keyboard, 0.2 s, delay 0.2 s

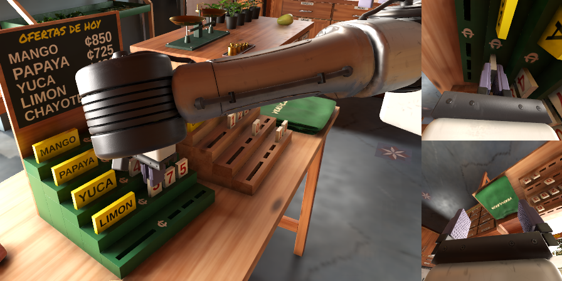R 462 145 1053, 0 100 0, -78 0 -62, 94. L -122 461 649, -1 100 2, -79 -2 61, 9. Camera 573, 0 49 87, 100 -1 0

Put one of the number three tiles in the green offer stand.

L> f4 s1 x9
